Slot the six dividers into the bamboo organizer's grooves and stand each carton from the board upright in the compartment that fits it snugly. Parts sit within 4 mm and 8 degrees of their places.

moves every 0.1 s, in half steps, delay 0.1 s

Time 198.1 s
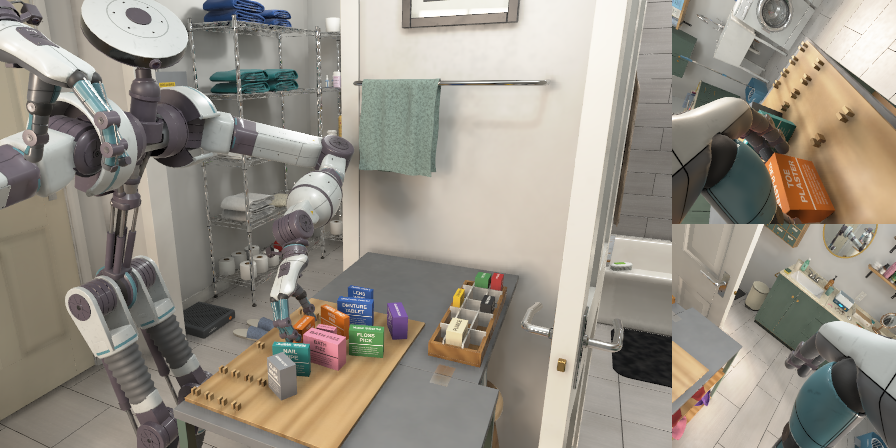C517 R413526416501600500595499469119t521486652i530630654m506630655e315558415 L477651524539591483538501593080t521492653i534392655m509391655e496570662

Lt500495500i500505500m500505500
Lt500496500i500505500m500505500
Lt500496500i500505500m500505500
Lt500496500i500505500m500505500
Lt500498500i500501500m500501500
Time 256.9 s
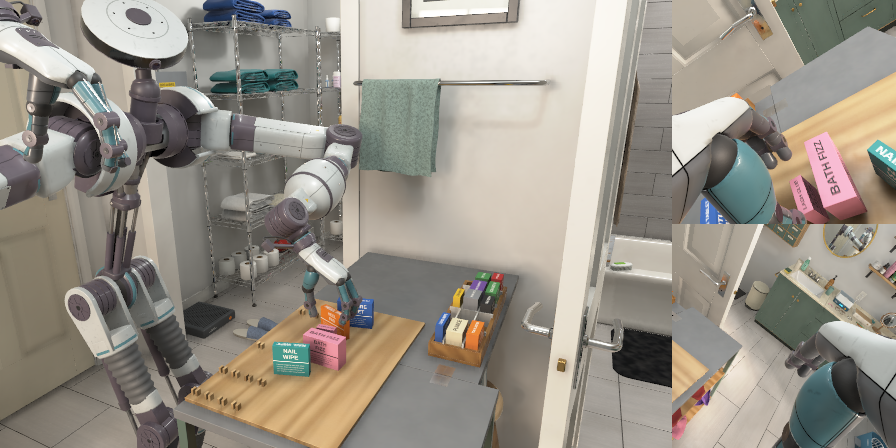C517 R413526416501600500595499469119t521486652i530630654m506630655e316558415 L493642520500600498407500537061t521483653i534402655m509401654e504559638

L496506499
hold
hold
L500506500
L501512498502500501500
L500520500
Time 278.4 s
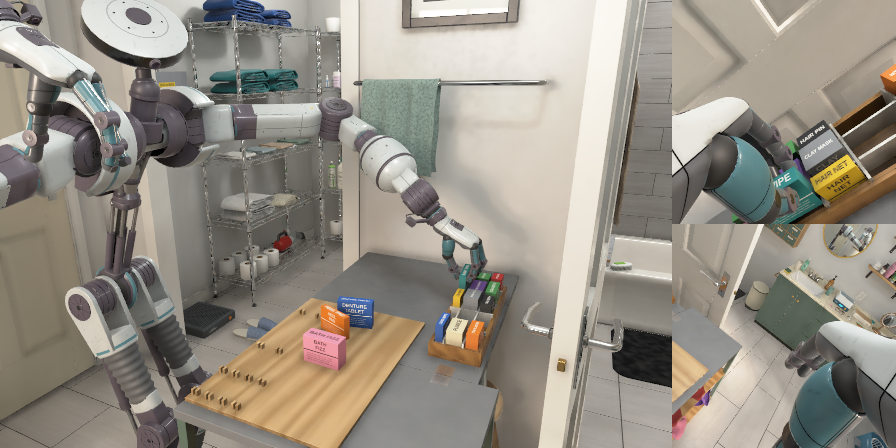C517 R413526416501600500595499469119t521486652i530630654m506630655e315558415 L589640575513599502411511544014t522459653i534425654m509425654e497540671

L504518509493500504500
L503520511491500504500
L502520509491500504500
L500522506
L501514502498500501500
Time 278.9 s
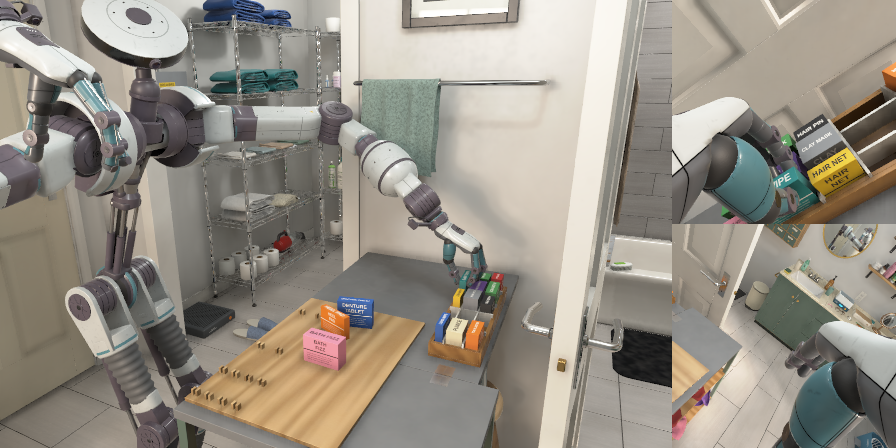C517 R413526416501600500595499469119t521486652i530630654m506630655e315558415 L590646577510599496411511543014t522459653i534425654m509425654e497544673

L500506500
hold
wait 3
Lt502488496i499506498m499506497
Lt501496499i500502499m500502499
Lt500501500i500499500m500499500
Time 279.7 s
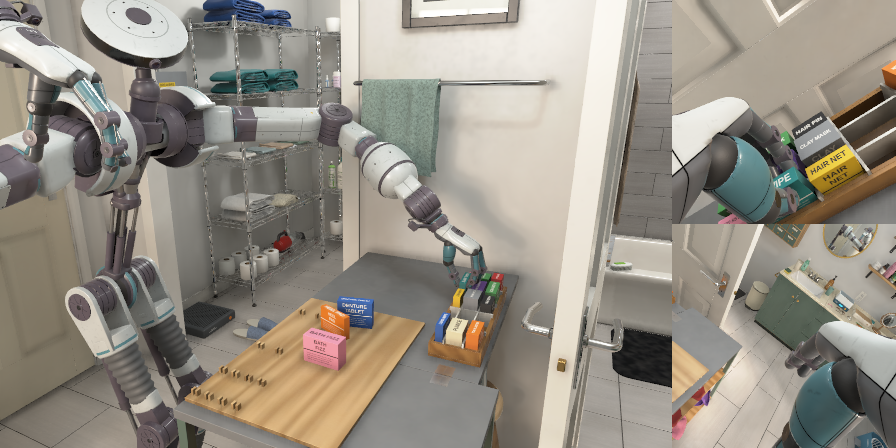C517 R413526416501600500595499469119t521486652i530630654m506630655e315558415 L590646577510599495411511543014t522460653i534425654m509426654e497544673

L500500500
Li500499500m500499500
Lt500500499i500498500m500499500
Lt500502500i500496500m500497500
Lt500507500i500492500m500493500
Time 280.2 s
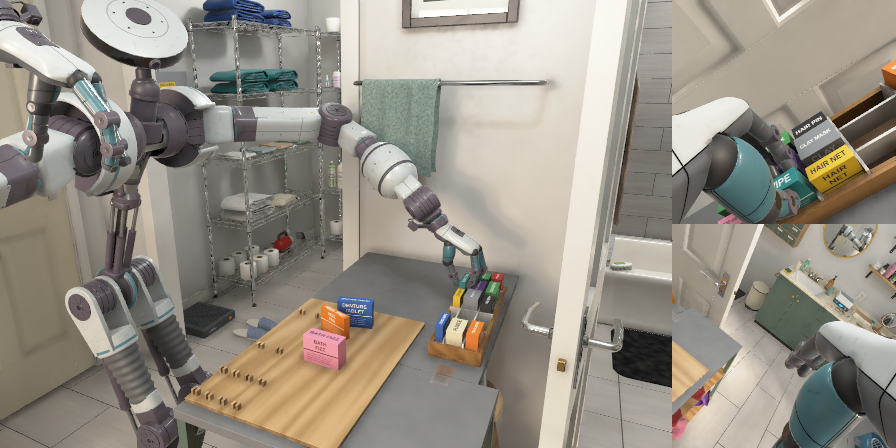C517 R413526416501600500595499469119t521486652i530630654m506630655e315558415 L590646577510599495411511543018t522462653i534423654m509423654e497544673

Li500491500m500490500
Li500495500m500494500
Lm500498500
Lm500501500
hold
hold
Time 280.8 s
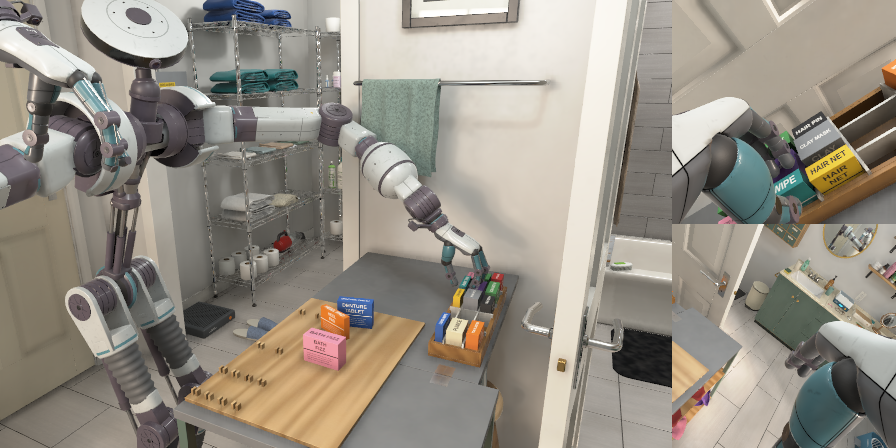C517 R413526416501600500595499469119t521486652i530630654m506630655e315558415 L590646577510599496411511543033t522469653i534415654m509415654e497544673

L500496500
L500484500
L496470499500502500500e498476506
L478452490500510500500e496462513
L455446481499520502500
L428454469501536502500
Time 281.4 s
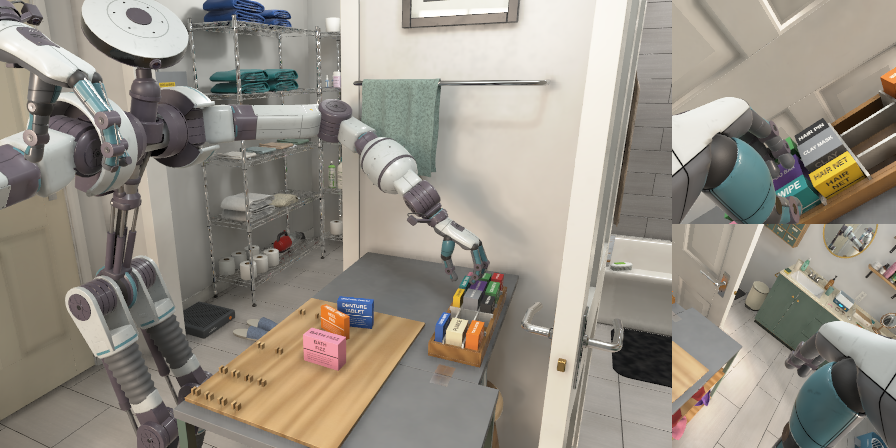C517 R413526416501600500595499469119t521486652i530630654m506630655e316558415 L586637575509599495414511549033t522469653i534415654m509415654e496538676

L409470460501550502500
L406486459503556505500e495456505
L413494461503556505500e499462496
L423496462501554504500e500494500
L427504465501552504500e495542517
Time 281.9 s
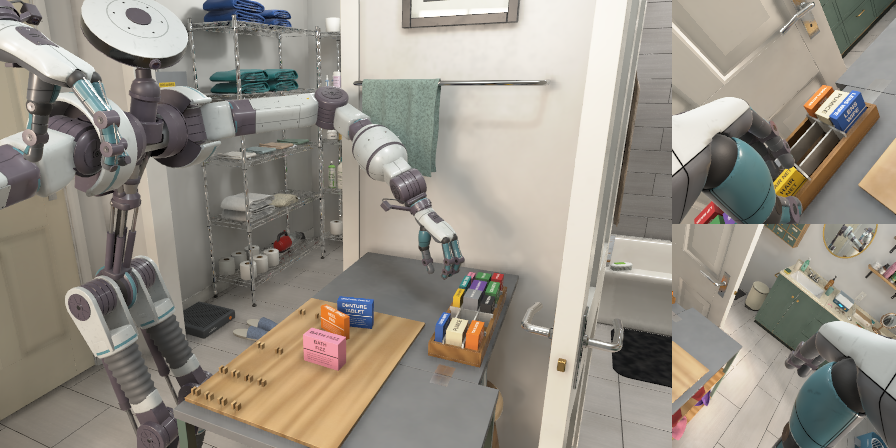C517 R413526416501600500595499469119t521486652i530630654m506630655e315558415 L564633565506600494444508583033t522469653i534415654m509415654e494530678

L428502467501552504500e491572525
L424500466503558505500e494570513
L418500465503562505500e501558498
L416502460503566505500e507546483
L414502459503566503500e511540474
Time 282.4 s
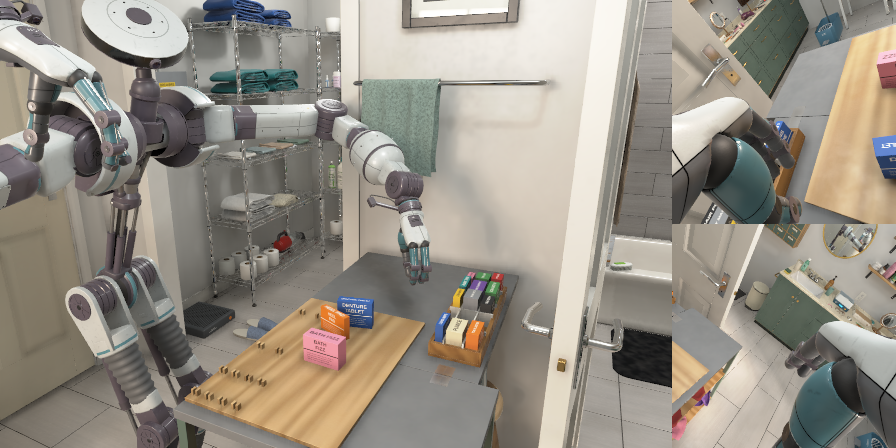C517 R413526416501600500595499469119t521486652i530630654m506630655e316558415 L546633558502600495485505599033t522469653i534415654m509415654e494544680

L414500457501566502500e514532464
L410502458503566503500e516526457
L408500458503566503500e519520447
L404502457504566501500e520518441
L399510453504564501500e522518436
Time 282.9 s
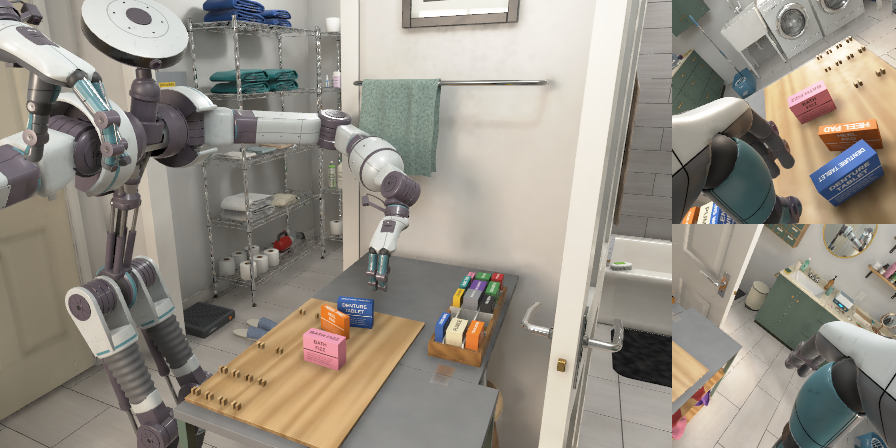C517 R413526416501600500595499469119t521486652i530630654m506630655e315558415 L522633546500600498547502588033t522469653i534415654m509415654e498550669

L399514453504560501500e521516431
L408526458504548501500e516518436
L424534466502534501500e511520447
L453540481501518502500e506522464
L479536492
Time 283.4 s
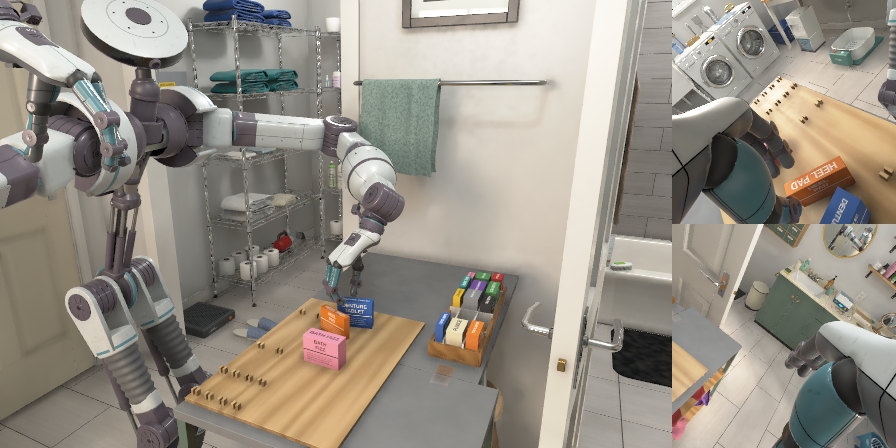C517 R413526416501600500595499469119t521486652i530630654m506630655e315558415 L501640537500600500575500566033t522469653i534415654m509415654e501554656

L497520497
hold
hold
hold
hold
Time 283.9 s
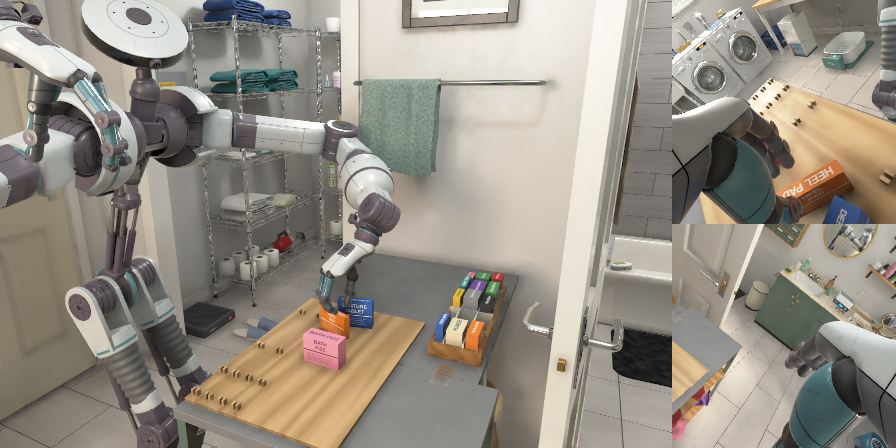C517 R413526416501600500595499469119t521486652i530630654m506630655e315558415 L501642537499600500575501566033t522469653i534415654m509415654e501556655

hold
L501506502
L501514502499500498500
L499522502
L498526499
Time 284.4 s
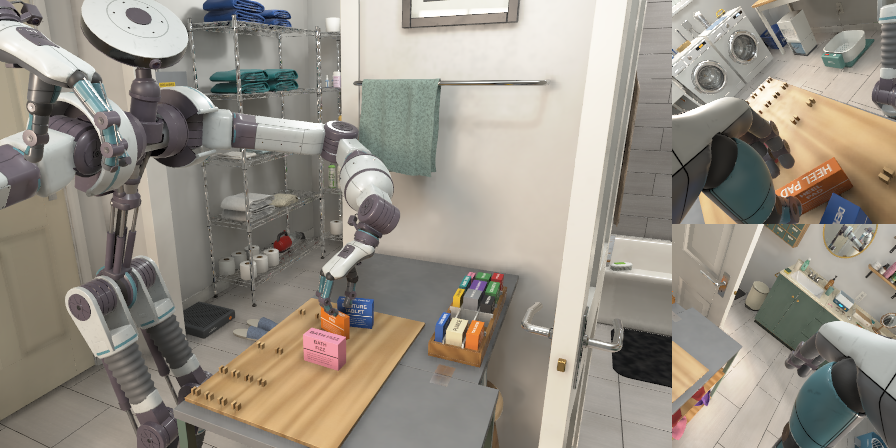C517 R413526416501600500595499469119t521486652i530630654m506630655e315558415 L501645537500600499576500566033t522469653i534415654m509415654e501557655

L500528500
L500528500
L500526500e500508494
L500520500
hold
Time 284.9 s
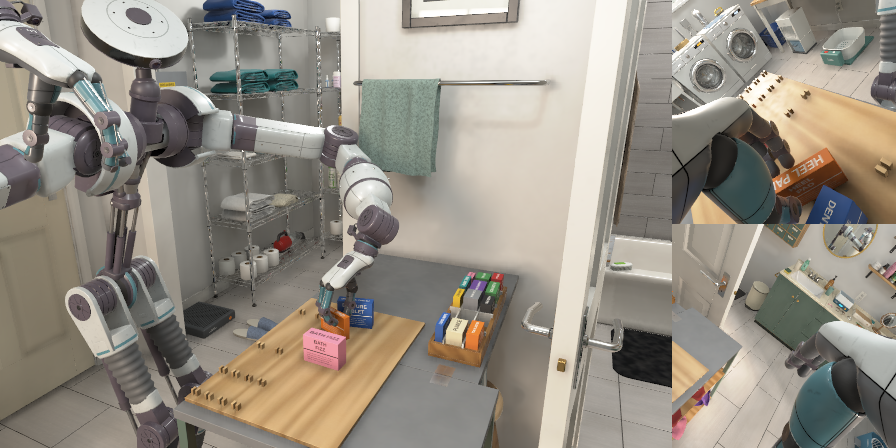C517 R413526416501600500595499469119t521486652i530630654m506630655e315558415 L501651537500600499575500566033t522469653i534415654m509415654e501560654

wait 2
L500500500
hold
Lt500498500i500502500m500503500
Lt500496500i500503500m500505500
hold
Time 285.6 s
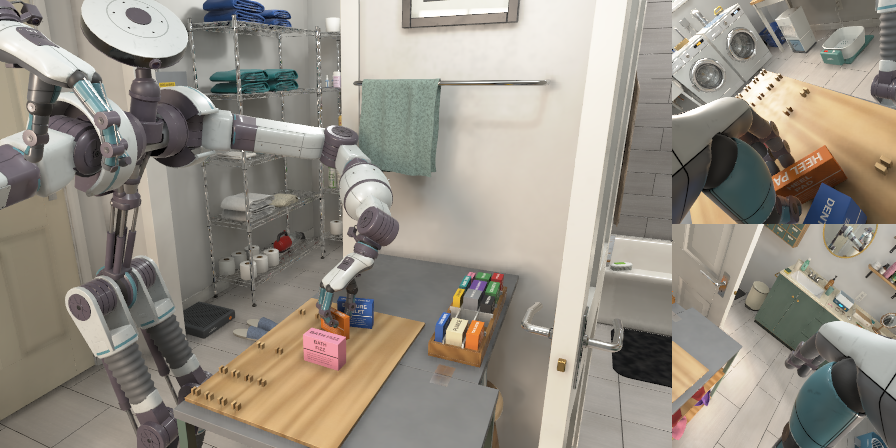C517 R413526416501600500595499469119t521486652i530630654m506630655e315558415 L501652537500600499575500566028t522466653i534417654m509419654e501561654

Lt499496500i500503500m500505500
Li500503500m500505500
Lt500497500i500503500m500505500
Lt500497500i500503500m500505500
Lt500496500i500503500m500505500
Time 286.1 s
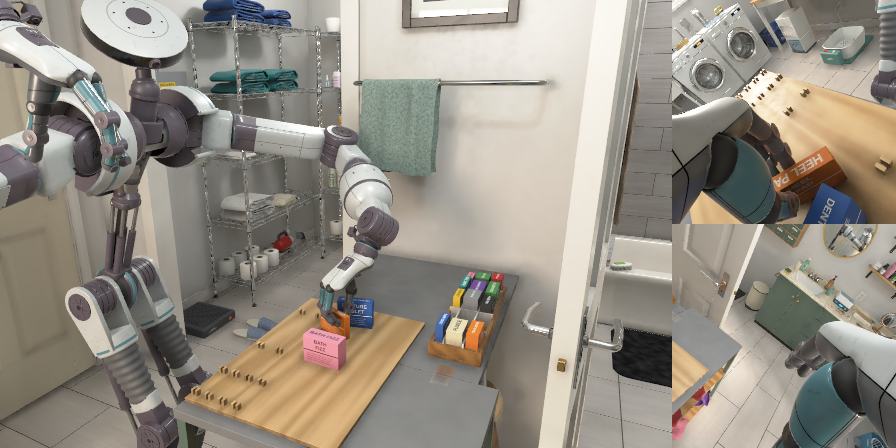C517 R413526416501600500595499469119t521486652i530630654m506630655e315558415 L501652537501600499575500566019t521462653i534421654m509425655e501561654

Lt500501500i500503501m499500500
Li500503501m500499500
Li500505500
Li500506500
Lt500499500i500502499m500501499
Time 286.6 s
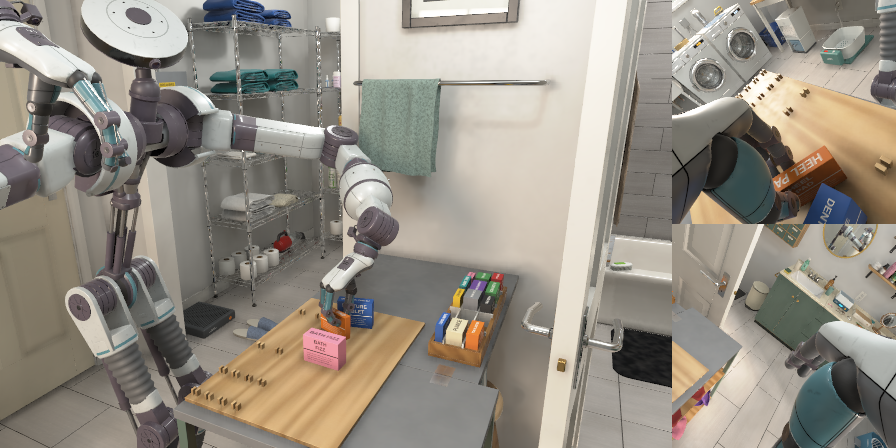C517 R413526416501600500595499469119t521486652i530630654m506630655e315558415 L501652537500600499575500566018t521464653i534426655m509425655e501561654

Lt501492498i499503498m500504498
Lt502485496i499505498m499507497
Lt502481495i498507498m499508497
L500492500t502483495i498508497
L500476500m500508497
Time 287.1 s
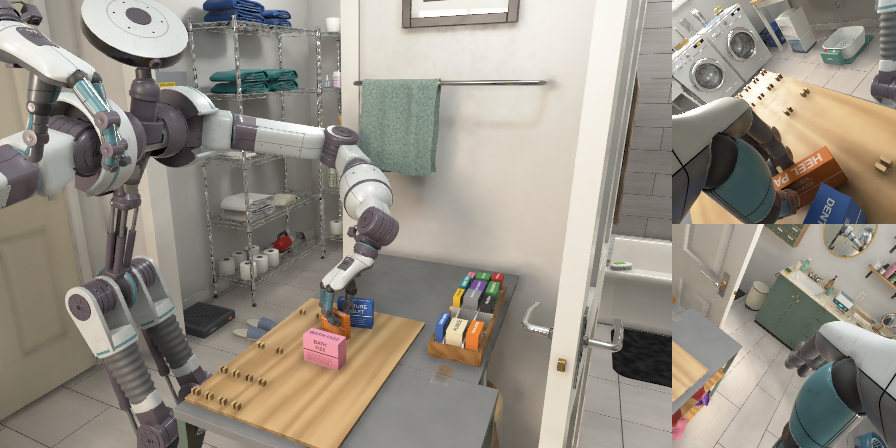C517 R413526416501600500595499469119t521486652i530630654m506630655e315558415 L501651537500600499575500566014t522461653i533426654m509427654e501560654

L500452500i499509497
L500426500t501485496e504460509
L514412502502492501500e504450516
L540412505502480501500e500450523
L565434512501464502500e495462532
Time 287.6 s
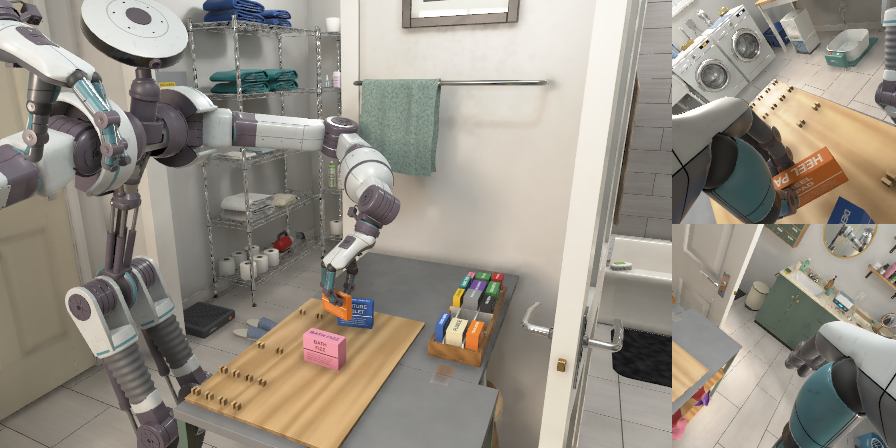C517 R413526416501600500595499469119t521486652i530630654m506630655e315558415 L506632538501600500569500572014t521461653i534427654m510427654e501551658

L586456513501448502500e491470539
L591482517501436502500e491478539
L587494514501432502500e492478537
L584496513500432500500e491474533
L577498513500434500500e493470525
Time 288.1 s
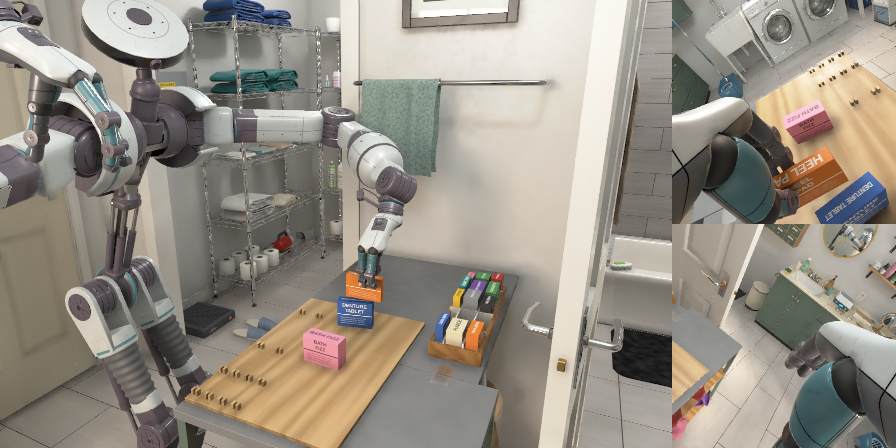C517 R413526416501600500595499469119t521486652i530630654m506630655e316558415 L525628541497600501526500597014t521461653i534427654m510427654e499544666

L575498513500434500500e492464521
L573502512500434500500e497460512
L575500513498434499500e496452505
L575502515498432499500
L577498513500432500500
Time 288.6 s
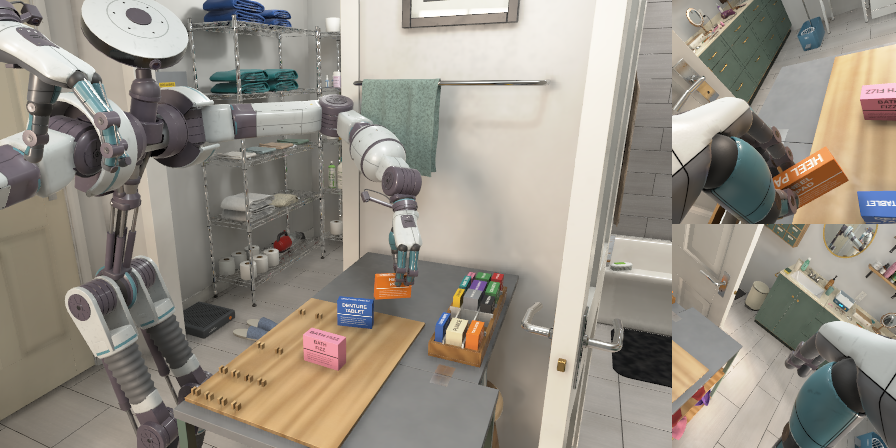C517 R413525416501600500595499469119t521486652i530630654m506630655e315558415 L545627545495600499468500595014t521461653i534427654m510427654e498534668

L577500513500434500500
L582502512501434498500
L587502516499432498500
L589504515499436498500e511498468
L589506516499442498500e512504466
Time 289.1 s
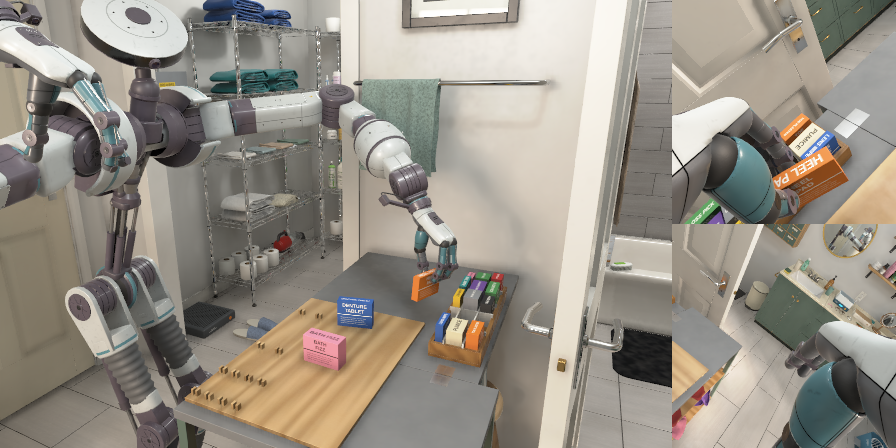C517 R413526416501600500595499469119t521486652i530630654m506630655e315558415 L565628548494600495421499562014t521461653i534427654m510427654e500529663

L572510512501458498500
L546516507501476498500
L522518502501490496500
hold
L500502500501500498500
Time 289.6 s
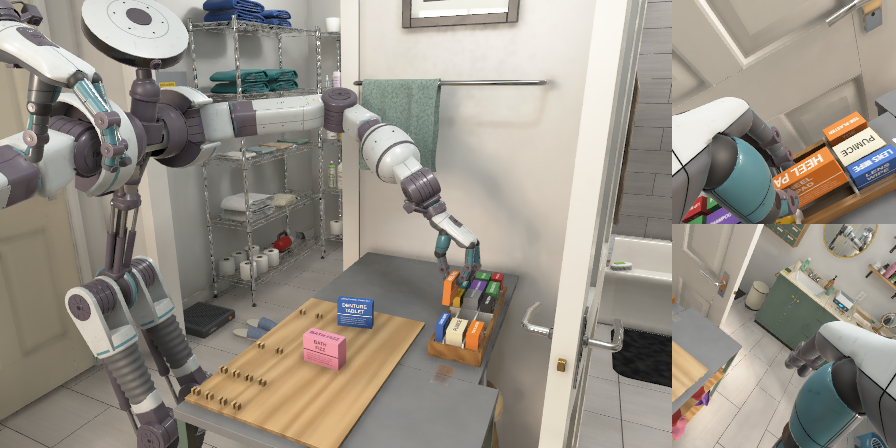C517 R413526416501600500595499469119t521486652i530630654m506630655e316558415 L577631550496600493410500544014t521461653i534427654m510427654e502532658

hold
Lt501484495i499507498m499508496
L501504498
L499510496496500499500
L499520496
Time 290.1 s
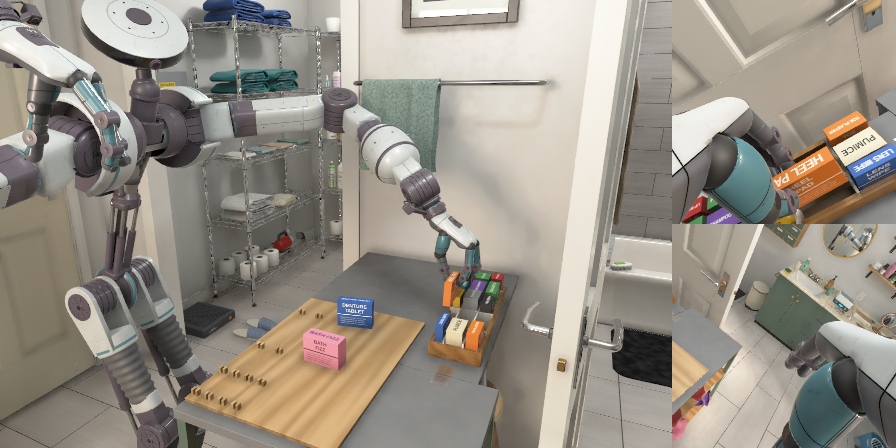C517 R413526416501600500595499469119t521486652i530630654m506630655e316558415 L576632550497600493410500544014t522461653i534427655m509427654e502532658

L501532498
L500536500
L500540500e502518492
L502532501499500498500e502514492
L500524500
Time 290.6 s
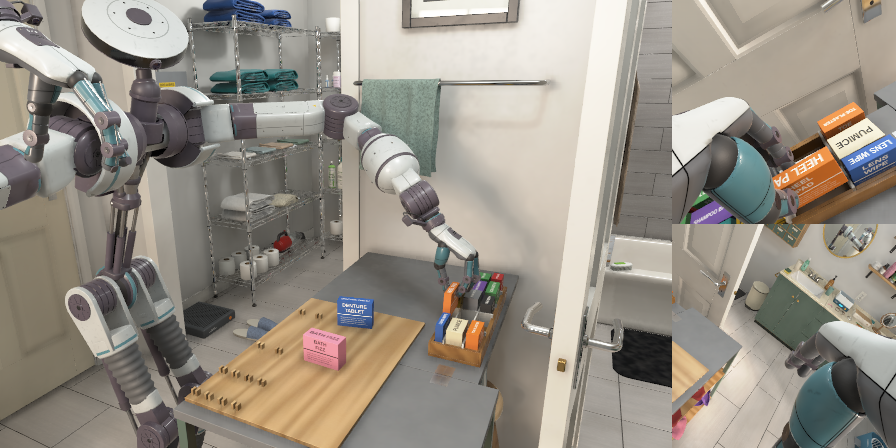C517 R413526416501600500595499469119t521486652i530630654m506630655e316558415 L577640549497600492410501544014t522461653i534427655m509427654e502537656

L499516502
L503508505
L505504505
L506504502
L504508499502500501500
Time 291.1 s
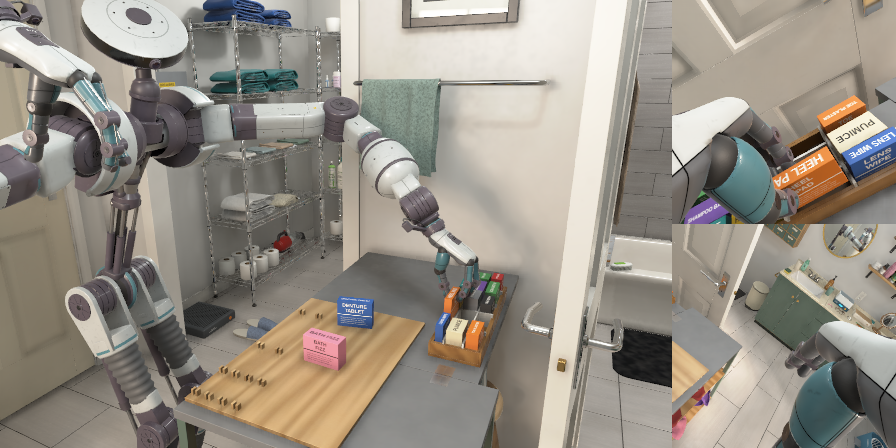C517 R413526416501600500595499469119t521486652i530630654m506630655e315558415 L577643550498600491410502544014t522461653i534427655m509427654e502539656

L503512497504500499500
L499522496505500497500
L494536492507500496500
L493540494507500496500
L495532495505500497500e503512480
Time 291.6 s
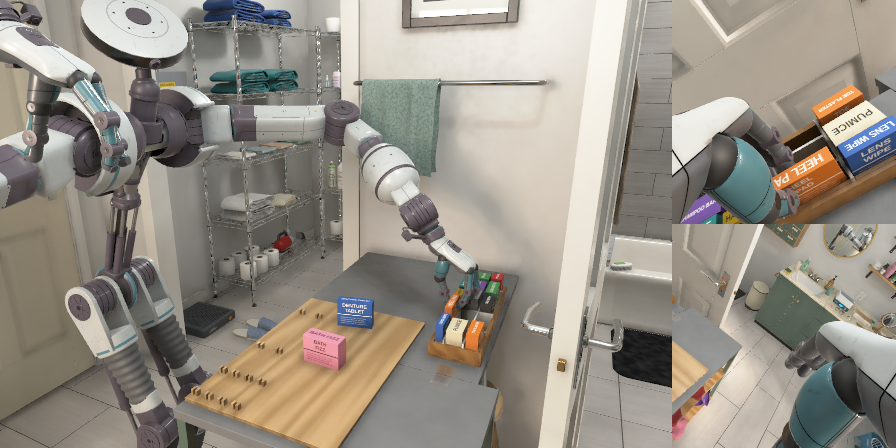C517 R413526416501600500595499469119t521486652i530630654m506630655e315558415 L577650549500600496410501544014t522461653i534427655m509427654e503542652

L499518498
L499508498502500499500
hold
L499504502
hold
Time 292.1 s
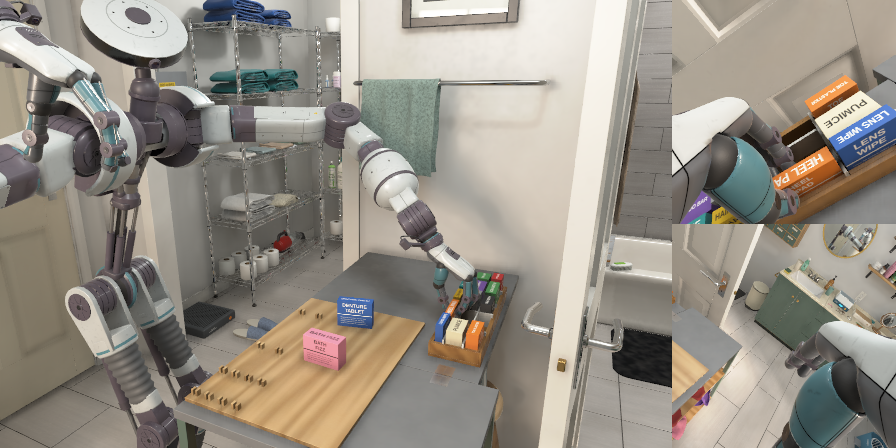C517 R413526416501600500595499469119t521486652i530630654m506630655e315558415 L577652549501600498410502544014t522461653i534427655m509427654e503543650

Lt500487497i499506498m499506498
Lt500495499i500502499m500502499
Lt500501500i500499500m500499500
hold
Li500499500m500499500
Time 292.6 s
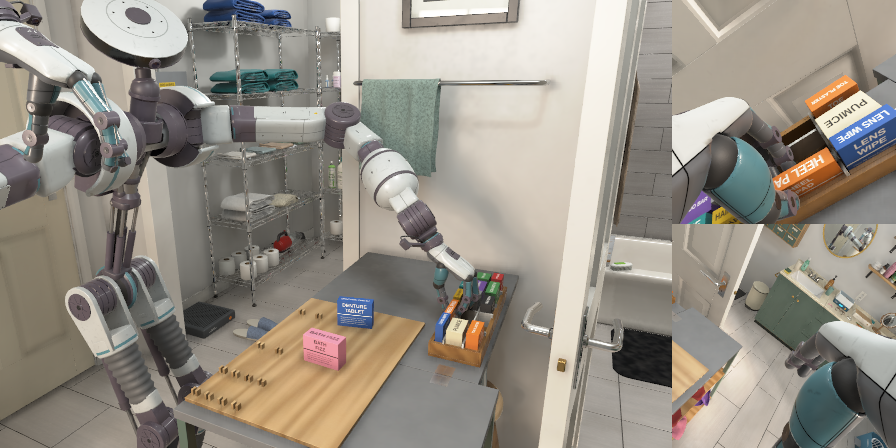C517 R413526416501600500595499469119t521486652i530630654m506630655e315558415 L577652549501600498410502544017t521463653i534426655m509426653e503543650

Lt500500499i500499500m500499500
Lt500502499i500497500m500497500
Lt500506500i500492500m500491501
Lt500510500i500489500m500485501
L500500500t500511501i500488500m500481502
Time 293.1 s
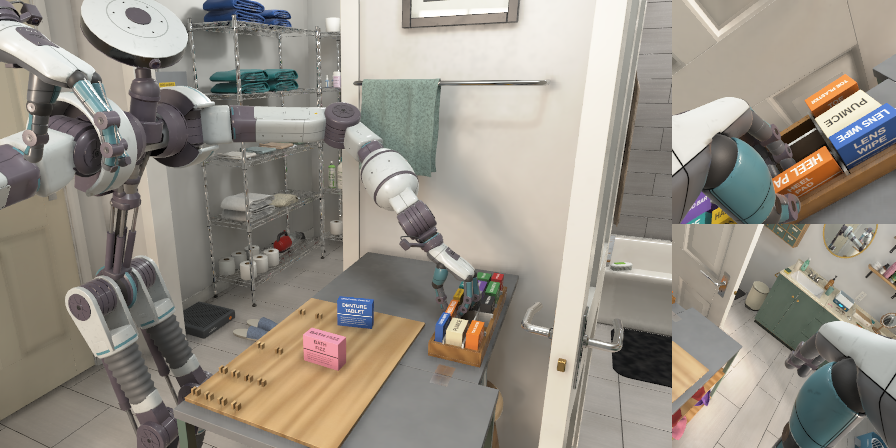C517 R413526416501600500595499469119t521486652i530630654m506630655e315558415 L577652549501600498410501544031t521469653i534418654m509417654e503543650

Lt500511501i500489500
Li500492500m500494500
Lt500503500m500499500
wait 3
L500498500
L500486500
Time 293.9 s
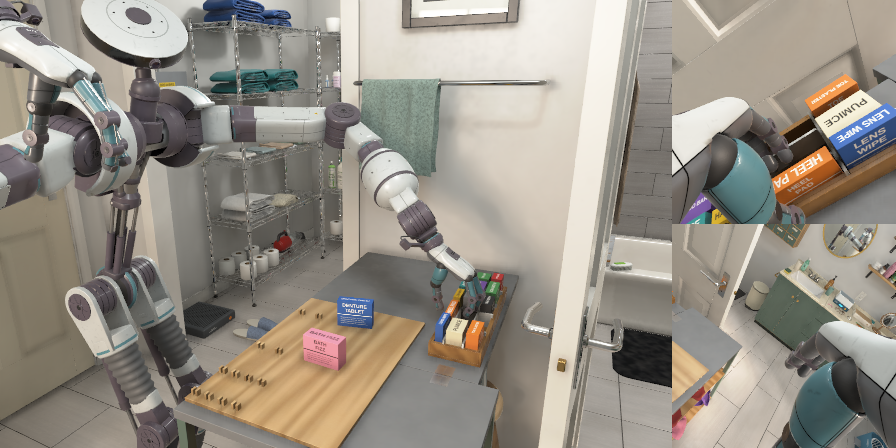C517 R413526416501600500595499469119t521486652i530630654m506630655e315558415 L577652549500600498410501544053t521479653i534406655m509405654e503543651

L498470499
L482450491500506500500
L460440480499514502500e498456516
L434442467501528502500e496450513
L414456457503540505500e496456507
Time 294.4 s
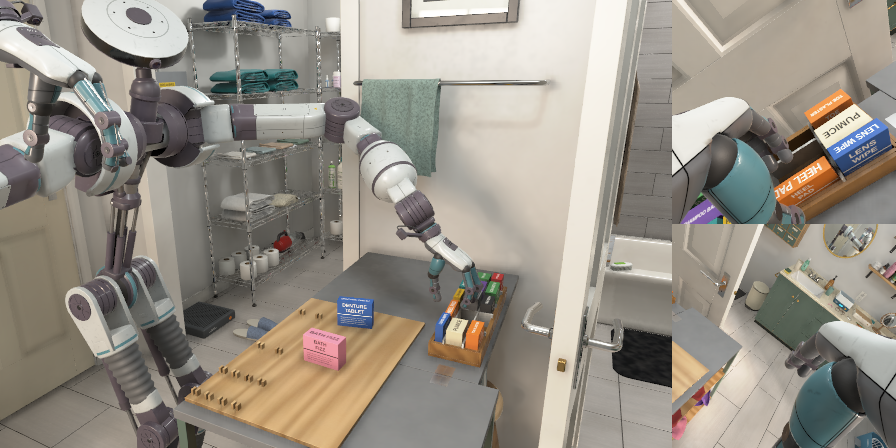C517 R413526416501600500595499469119t521486652i530630654m506630655e316558415 L572641546500600498413501550053t521479653i534406655m509405655e503535654

L402472450505552505500e499462498
L398484449505558505500e501466488
L398494449505562505500e503476482
L402494450505562505500e502482478
L404496450505562505500e503498474
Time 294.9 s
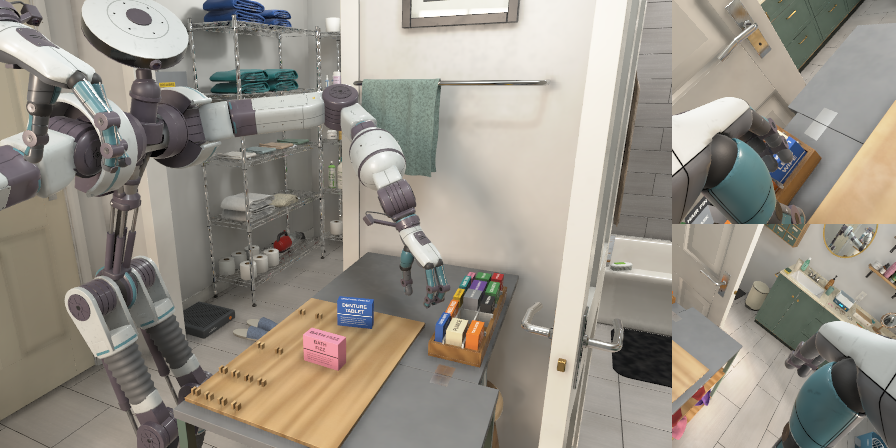C517 R413526416501600500595499469119t521486652i530630654m506630655e316558415 L547636534498600503446497584053t521479653i534406655m509405655e503527651

L401500452505564505500e505516474
L401502452505564504500e508530473
L401502452505564504500e509536469
L398502449505562504500e509536461
L397500446506562502500e508534450
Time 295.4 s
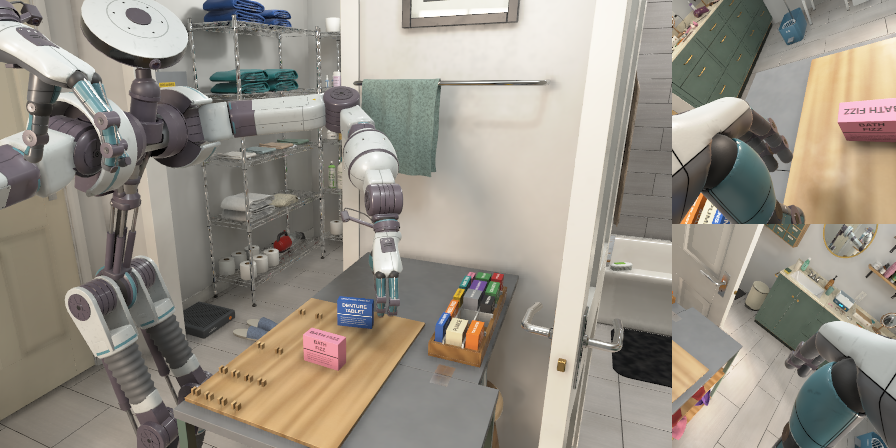C517 R413526416501600500595499469119t521486652i530630654m506630655e316558415 L520636521501600509503491600053t521479653i534406655m509405655e504533643

L394504448506560502500e506532441
L394506448504556501500e504526435
L403514452504546501500
L416522460504534499500
L445528472502520501500
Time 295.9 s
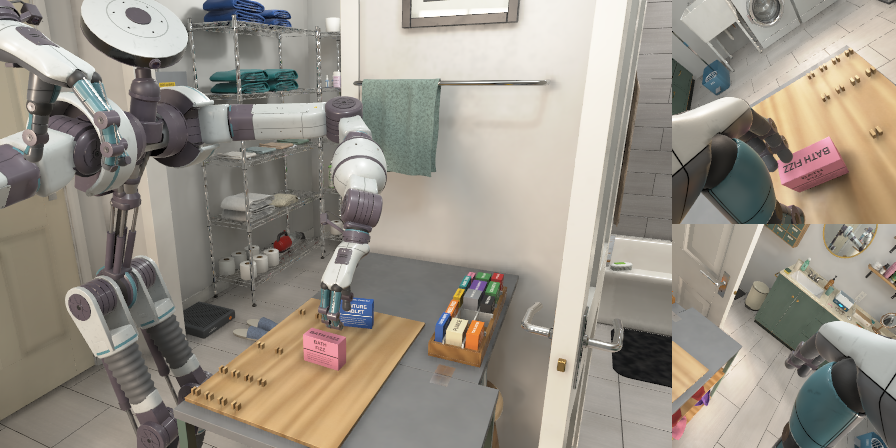C517 R413526416501600500595499469119t521486652i530630654m506630655e315558415 L495638509506599512545487588053t521479653i534406655m509405655e505539628

L473528486
L493520496
hold
hold
hold
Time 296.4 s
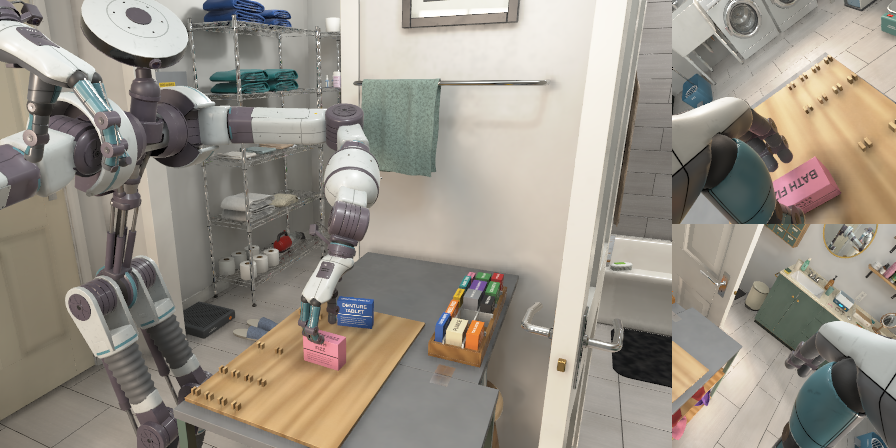C517 R413526416501600500595499469119t521486652i530630654m506630655e315558415 L491642507506599512548487586053t521479653i534406655m509405655e505542625

L500506500
L501514498
L500528500e500510492
L502536501
L502530501
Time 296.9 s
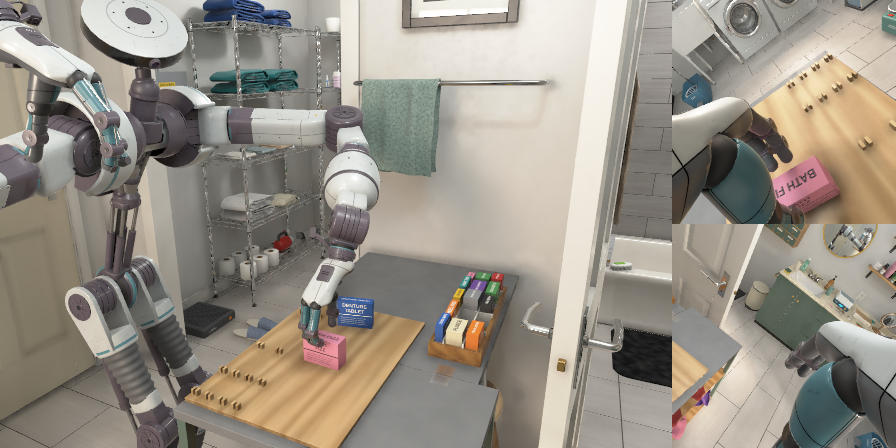C517 R413526416501600500595499469119t521486652i530630654m506630655e315558415 L491647507506599512548487587053t521479653i534406655m509405655e505544624

L500520500
L498508499
hold
hold
hold
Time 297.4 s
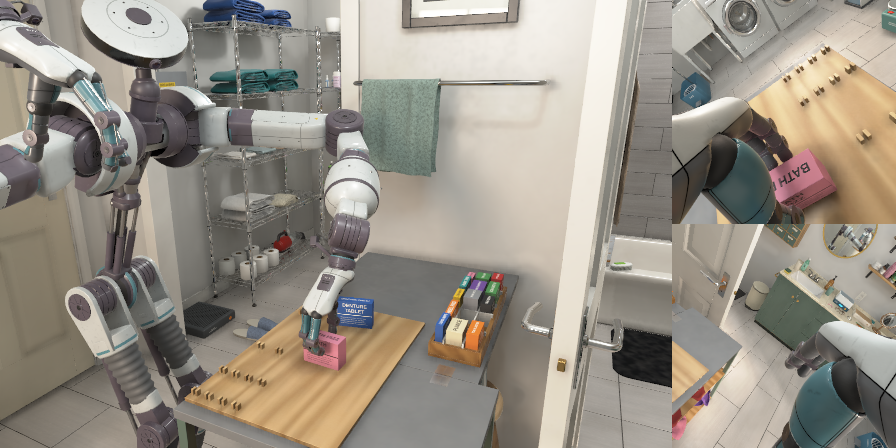C517 R413526416501600500595499469119t521486652i530630654m506630655e315558415 L491650507506599511548487587053t521479653i534406655m509405655e505546624

Lt500497500i500502500m500502500
Lt500494500i500505500m500505500
Lm500505500
Lt500495500i500505500m500505500
Lt500496500i500505500m500505500
Lt500496500i500505500m500505500
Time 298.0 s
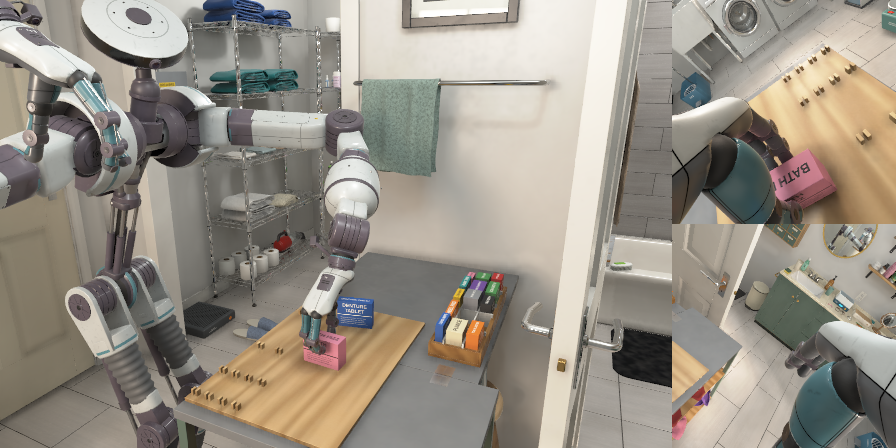C517 R413526416501600500595499469119t521486652i530630654m506630655e315558415 L491650507506599512548487587040t521472653i534412655m509412654e505546624

Lt500496500i500501500m500505500
Lt500497499i499501499m500501499
Lt501490498i499505499m500504498
Lt501484496i499508498m499507497
L500498500t501483496i499508498m499508497
L500486500t501483496i499509498m499509497
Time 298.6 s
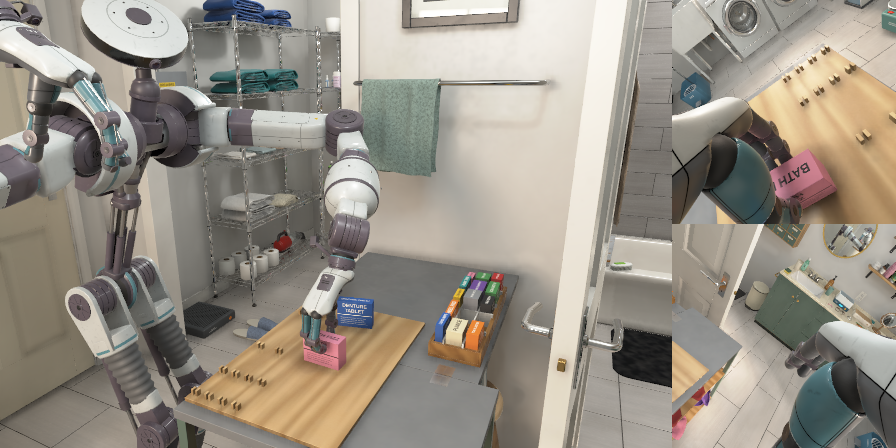C517 R413526416501600500595499469119t521486652i530630654m506630655e315558415 L491650507506599512548487587034t521469653i534415654m509414654e505546624

L502468501
L508444502e501464511
L519426505500496500500m500508498e501454517
L544420514502484499500e500446529
L568430523502470499500e498448537
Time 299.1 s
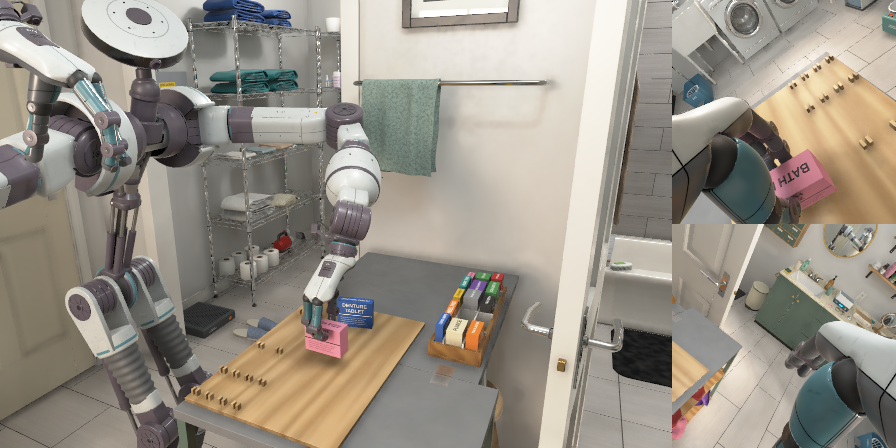C517 R413526416501600500595499469119t521486652i530630654m506630655e315558415 L494637507506599512546487588034t521469653i534415654m509415654e505537628

L588446529503460497500e498448539
L599460534503454497500e497450534
L602476535505448497500e495456526
L607478534505444497500e494456521
L603486533505442495500e493458510
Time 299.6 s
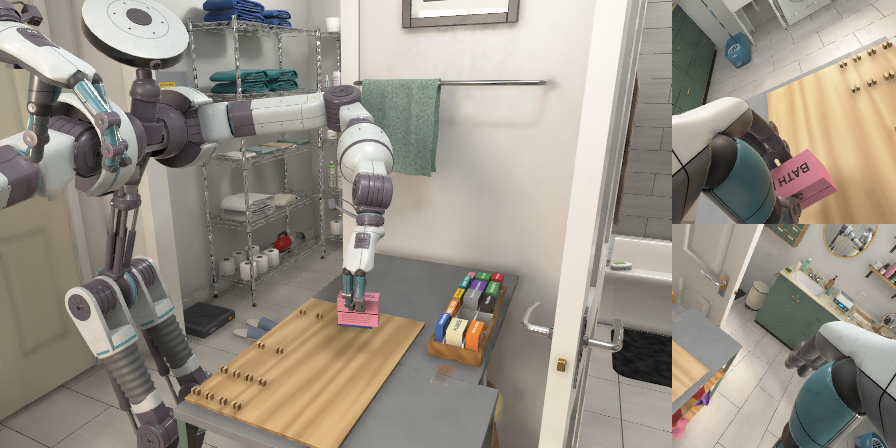C517 R413525416501600500595499469119t521486652i530630654m506630655e315558415 L517626516502599517509483598034t521469653i534415654m509415654e504525636

L600494534505442495500e496464501
L603494533505442495500e495464495
L602498535507442498500e496470484
L603500533507440498500
L603496533507440498500
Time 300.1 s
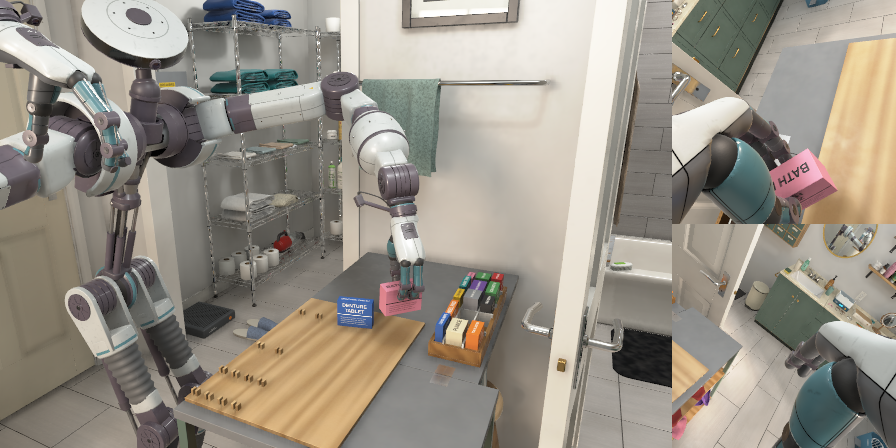C517 R413525416501600500595499469119t521486652i530630654m506630655e315558415 L546624526492597521455478586034t521469653i534415654m509415654e503518635

L602502535507442498500e504518487
L606502536506444500500
L608504536506448500500
L606504536506452500500
L595506533504460499500e504520464
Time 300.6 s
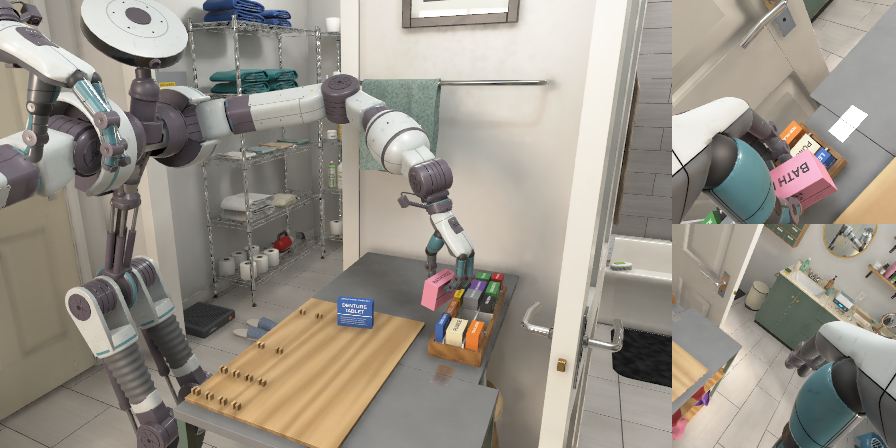C517 R413526416501600500595499469119t521486652i530630654m506630655e315558415 L570625534481596519423473558034t521469653i534415654m509415654e504523629

L582510527504470499500e501522465
L553514517502482499500e502520471
L528518510
L510512503501498498500
hold
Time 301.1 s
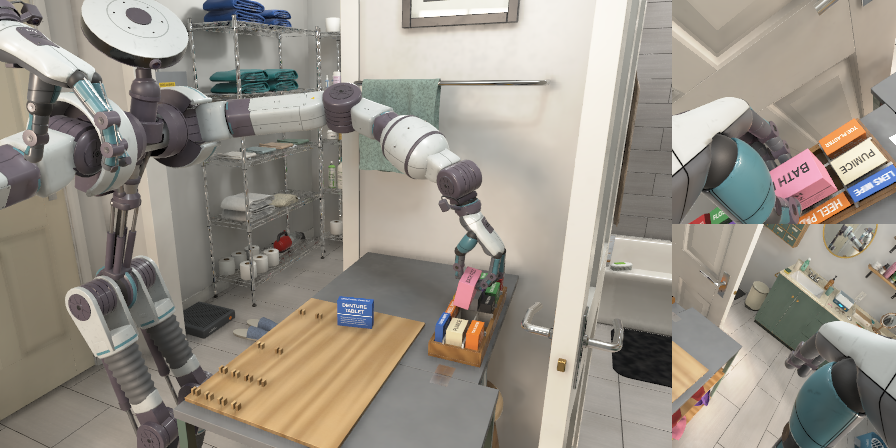C517 R413526416501600500595499469119t521486652i530630654m506630655e315558415 L585628539477596517413472541034t521469653i534415654m509415654e505528624

hold
hold
L499508498501502496500
L497516497500502494500
L497528497
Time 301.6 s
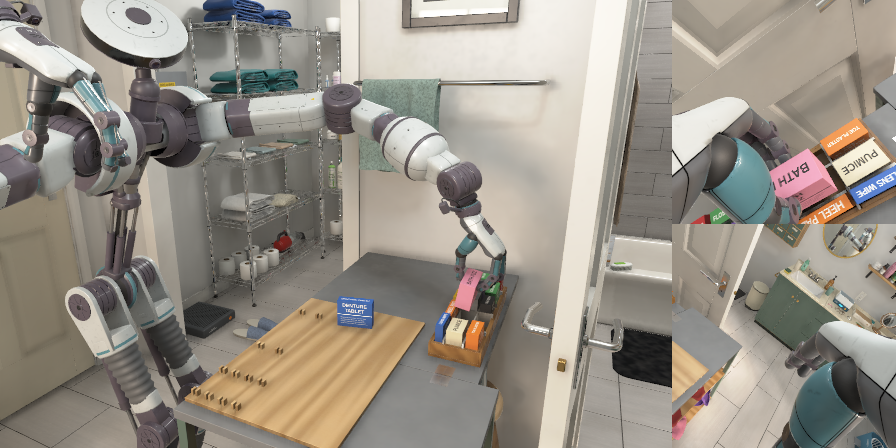C517 R413526416501600500595499469119t521486652i530630654m506630655e315558415 L585629539479596517413473541034t521469653i534415654m509415654e505528624

L498534499501500498500
L500540500
L500538500
L500528500e501530502
L500520500e502528507
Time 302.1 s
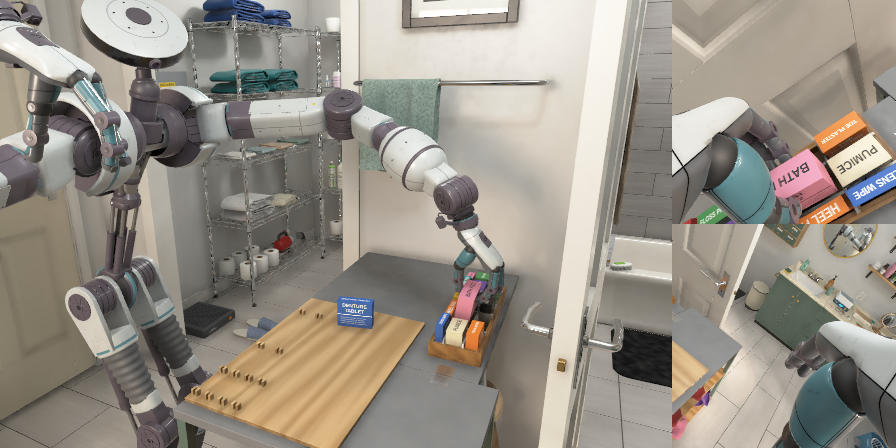C517 R413526416501600500595499469119t521486652i530630654m506630655e315558415 L584639539480596518413474541034t521469653i534415654m509415654e505534623

L503510497
L502508492
L501502490
L499504496
L497512503495500496500
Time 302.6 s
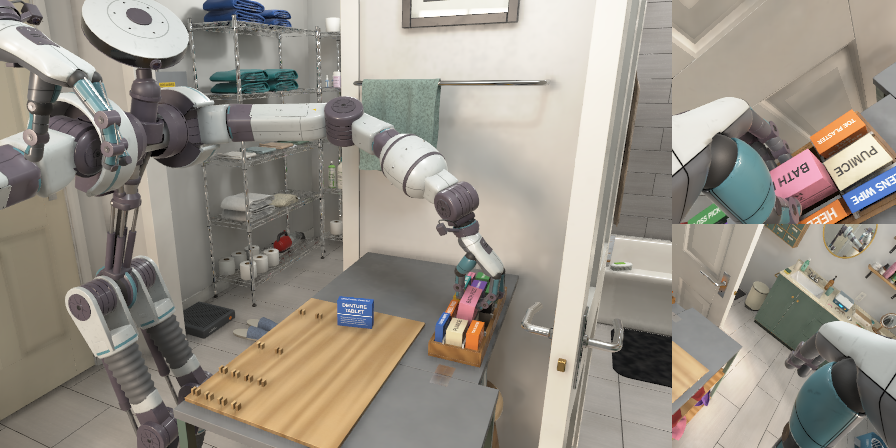C517 R413526416501600500595499469119t521486652i530630654m506630655e316558415 L585640537480596518413474541034t521469653i534415654m509415654e505537622

L495516509490500491500
L491526518483500487500
L488532520480500484500e500508566
L489526516484500489500e499512549
Le500508523
